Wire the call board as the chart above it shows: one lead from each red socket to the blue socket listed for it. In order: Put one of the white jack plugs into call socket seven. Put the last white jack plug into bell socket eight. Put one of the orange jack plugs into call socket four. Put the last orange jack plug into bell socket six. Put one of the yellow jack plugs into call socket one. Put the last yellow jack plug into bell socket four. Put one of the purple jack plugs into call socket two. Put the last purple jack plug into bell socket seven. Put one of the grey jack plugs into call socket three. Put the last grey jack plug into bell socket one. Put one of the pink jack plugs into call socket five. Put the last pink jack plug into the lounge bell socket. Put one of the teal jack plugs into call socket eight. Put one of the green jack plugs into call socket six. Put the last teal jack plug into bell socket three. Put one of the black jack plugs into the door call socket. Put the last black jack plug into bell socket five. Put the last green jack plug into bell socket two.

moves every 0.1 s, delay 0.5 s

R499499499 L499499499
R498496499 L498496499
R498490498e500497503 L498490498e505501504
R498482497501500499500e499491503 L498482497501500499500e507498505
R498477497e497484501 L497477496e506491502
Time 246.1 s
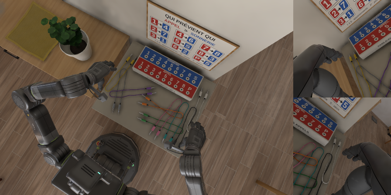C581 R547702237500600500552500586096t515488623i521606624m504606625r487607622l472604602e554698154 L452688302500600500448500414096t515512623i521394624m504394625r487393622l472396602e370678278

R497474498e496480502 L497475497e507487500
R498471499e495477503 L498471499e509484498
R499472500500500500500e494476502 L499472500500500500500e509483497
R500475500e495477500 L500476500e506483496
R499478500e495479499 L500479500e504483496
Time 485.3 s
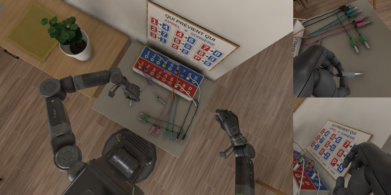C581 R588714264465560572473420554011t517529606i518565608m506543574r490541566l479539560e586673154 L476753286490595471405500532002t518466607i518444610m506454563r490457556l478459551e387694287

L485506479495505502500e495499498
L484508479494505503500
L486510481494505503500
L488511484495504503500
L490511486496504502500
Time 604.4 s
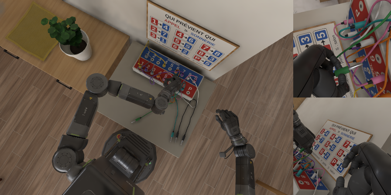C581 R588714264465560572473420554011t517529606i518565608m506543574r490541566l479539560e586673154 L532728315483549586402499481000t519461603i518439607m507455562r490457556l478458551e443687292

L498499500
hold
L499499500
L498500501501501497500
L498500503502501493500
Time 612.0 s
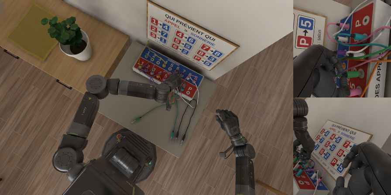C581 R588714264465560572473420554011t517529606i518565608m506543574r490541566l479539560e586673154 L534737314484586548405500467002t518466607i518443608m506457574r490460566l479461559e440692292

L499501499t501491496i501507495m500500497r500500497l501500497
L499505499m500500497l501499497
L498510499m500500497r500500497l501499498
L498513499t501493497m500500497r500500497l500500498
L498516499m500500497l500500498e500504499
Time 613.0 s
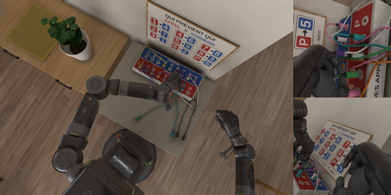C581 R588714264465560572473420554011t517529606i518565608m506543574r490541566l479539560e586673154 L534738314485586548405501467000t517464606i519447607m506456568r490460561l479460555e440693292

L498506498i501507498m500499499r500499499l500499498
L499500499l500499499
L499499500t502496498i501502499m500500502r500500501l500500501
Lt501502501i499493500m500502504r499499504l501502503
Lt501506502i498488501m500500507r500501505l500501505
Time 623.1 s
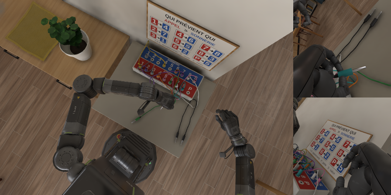C581 R588714264465560572473420554011t517529606i518565608m506543574r490541566l479539560e586673154 L524729282514596524414500551002t518465605i519443607m507455562r489457556l478458551e424697293

L492489544514505489500
L492490545515505489500t503488494i502511495
L492490545515505488500t503489494i502509495
L492492545514505488500t502489495
L492494544513505488500
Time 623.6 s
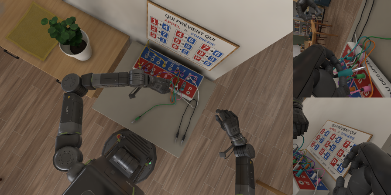C581 R588714264465560572473420554011t517529606i518565608m506543574r490541566l479539560e586673154 L521721306534582546419500559002t518465605i519443607m507455562r489457556l478458551e412694294

L493495540512505489500
L495497534511504490500
L496500527509503492500
L497502519507502494500
L498501509t500488495i501511495
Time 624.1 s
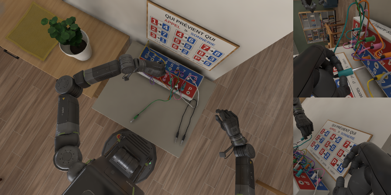C581 R588714264465560572473420554011t517529606i518565608m506543574r490541566l479539560e586673154 L518715331553559561425500566002t519465605i519442607m507455562r489457556l478458551e404696292

L499500502
L499498500501500500500
hold
hold
hold
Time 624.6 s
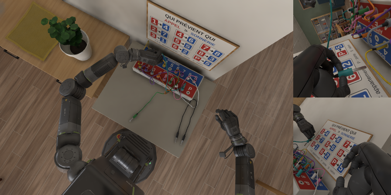C581 R588714264465560572473420554011t517529606i518565608m506543574r490541566l479539560e586673154 L516715346565540565429501570002t518465606i519442607m507455562r489457556l478458551e406703290

hold
L500498498
L501498498
hold
hold
hold
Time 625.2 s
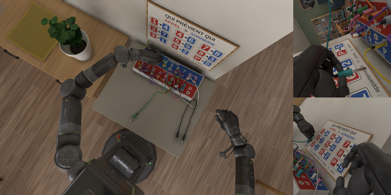C581 R588714264465560572473420554011t517529606i518565608m506543574r490541566l479539560e586673154 L516715347565540565429500570002t517465606i518442608m507455562r489457556l478458551e406704290

L501500499497500498500
L502503499494500496500e504503500
L504508499493500496500
L504513500494500496500
L502519499496500497500
L500525499
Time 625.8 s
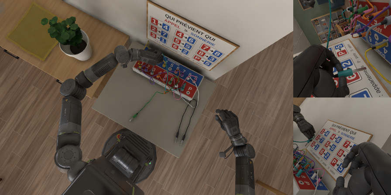C581 R588714264465560572473420554011t517529606i518565608m506543574r490541566l479539560e586673154 L516715346565540565429500570002t517465606i518442608m507455562r489457556l478458551e406704290

L500524499
L499521499
L499516499
L500513499
L500506500
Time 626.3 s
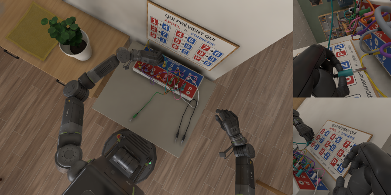C581 R588714264465560572473420554011t517529606i518565608m506543574r490541566l479539560e586673154 L518721346567542561429512570002t517465606i518442608m507455562r489457556l478458551e408708289

L499501499
L499499499
hold
hold
L500500499
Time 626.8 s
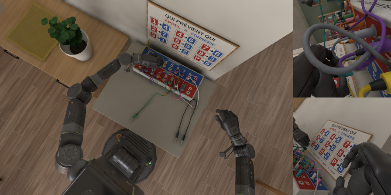C581 R588714264465560572473420554011t517529606i518565608m506543574r490541566l479539560e586673154 L518732346567542561429512570002t517465606i518442608m507455562r489457556l478458551e410714286

L500502500501500499500
L499504500
L499505499
L499506499
L499506500
hold
L499501499
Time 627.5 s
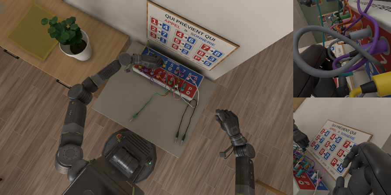C581 R588714264465560572473420554011t517529606i518565608m506543574r490541566l479539560e586673154 L518733346568541561429512570002t517465606i518442608m507455562r489457556l478458551e411715286

Lt502488494i502512494
Lt503485492i503514492
Lt503482489i504517489
L499503500t503479487i504519487
L499507500t504477485i505521485
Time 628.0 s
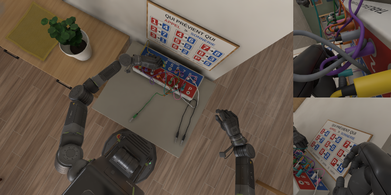C581 R588714264465560572473420554011t517529606i518565608m506543574r490541566l479539560e586673154 L518736346568541561430512570001t517465606i518442608m507455562r489457556l478458551e411717285

L499509499t504475483i505523483e502503498
L499510499e502503498
L498513500e503505497
L498516500t505476484i505523484e503507497
L498516501
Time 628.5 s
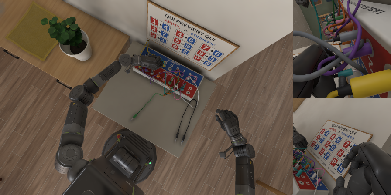C581 R588714264465560572473420554011t517529606i518565608m506543574r490541566l479539560e586673154 L518737347568541561430512570001t517465606i519443607m507455562r489457556l478458551e412717285

L497518500
L496521500502500500500
L496524500
L497524500
hold
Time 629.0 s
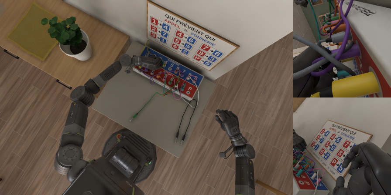C581 R588714264465560572473420554011t517529606i518565608m506543574r490541566l479539560e586673154 L518740347568541561430513570000t516464605i519442607m507455562r489457556l478458551e413718284

hold
hold
L498510499
L500501499t507478486
L500500499t506484491i504517489m500501503r500501502l500501501
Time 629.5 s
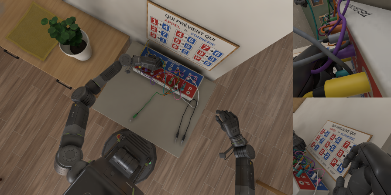C581 R588714263465560572473420554011t517529606i518565608m506543574r490541566l479539560e586673154 L518741347569542560430514570000t514463605i518442607m507455562r489457556l478458551e414718284

Lt504497498i501504496m500502507r501502506l501502505
Lt502507501i499494500m500501507r501502509l501502507
L499501499t502509502i499493500m500500506r500501507l501501506
Lt502509503i499494501m500500503r500500505
Lt501506501m500500504r500500503l500500502
Lt501504500i500499500
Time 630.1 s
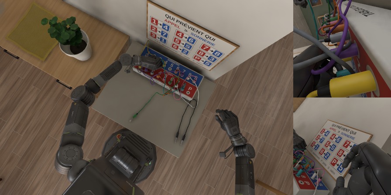C581 R588714265465560572473420554011t517529606i518565608m506543574r490541566l479539560e586673154 L518741347568543560430513570000t515463605i518442608m507455563r489457556l478459551e413718285

Li500501500
L500499498499500502500t500501500m500500501
L500498498497500506500m500500501
L501495498495500509500t499500500
L501492498493500512500t499499500r499500500
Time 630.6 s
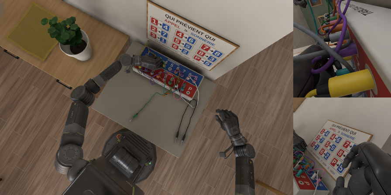C581 R588714264465560572473420554011t517529606i518565608m506543574r490541566l479539560e586673154 L518741347568542560430512570012t518472607i517434608m507457572r490460566l479461559e413718284

L501490499491500514500m499499501
L501491500490500515500t499498500r500500499e516472512
L501491500490501516500
L501490500490501516500t500499500m500499501
L502491499490501514500
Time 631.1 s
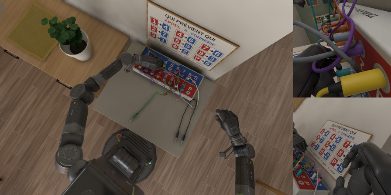C581 R588714264465560572473420554011t517529606i518565608m506543574r490541566l479539560e586673154 L518741347564551557429510570013t518473607i517435608m507457574r490460567l479461559e414714287

L502493499492501512500
L501494499494501510500m500500501
L501495499495501507500
hold
L500498499499500501500
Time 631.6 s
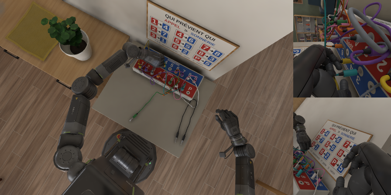C581 R588714264465560572473420554011t517529606i518565608m506543574r490541566l479539560e586673154 L518738346547576545428503570011t517472607i517435608m506456574r490460566l479461559e422700292

hold
L499499499
hold
hold
hold
